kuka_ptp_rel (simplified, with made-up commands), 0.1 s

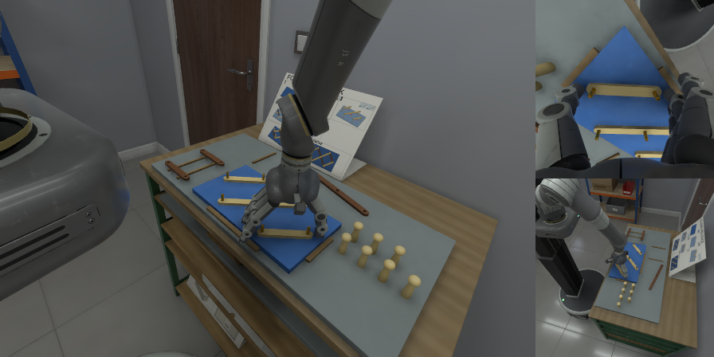R joints 46 57 34 122 -86 34 -85, 462 -102 58, -1 1 -100, -59 80 1, 140, tips 0 -83 176, 30 96 176, 0 80 179, -30 96 176. Torso joints 925. Base. Camera 67 -306 493, 69 46 -56, 59 -80 6

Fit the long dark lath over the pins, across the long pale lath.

PTP_REL {A1 0.37, A2 -0.66, A3 0.48, A4 0.36, A5 0.70, A6 0.28, A7 -0.68}
GRIP(143.8)
SET_index({index_x 0.0, index_y 3.0, index_z -2.5})
SET_ring({ring_x 0.0, ring_y 3.1, ring_z -2.5})
